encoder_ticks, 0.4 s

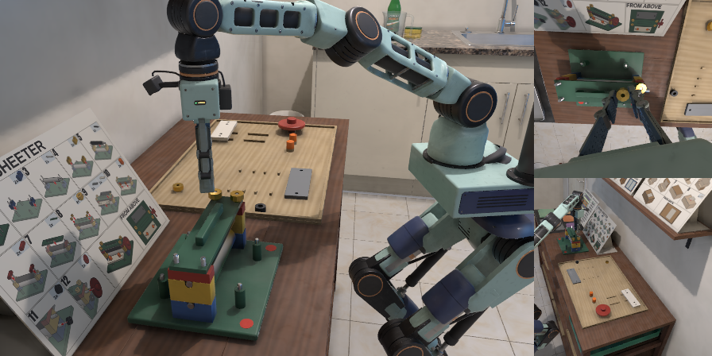R joints -11 59 44 32 -37 97 -148, 639 257 189, 0 0 -100, 2 -100 0, 26. Torso joints 240. Base. Camera 602 1014 548, -9 -90 -44, -99 10 -1
1919,2717,2554,2410,1627,3151,367,26,240,0,0,2048

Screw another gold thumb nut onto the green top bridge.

1918,2718,2553,2408,1626,3152,366,12,240,17,50,2048
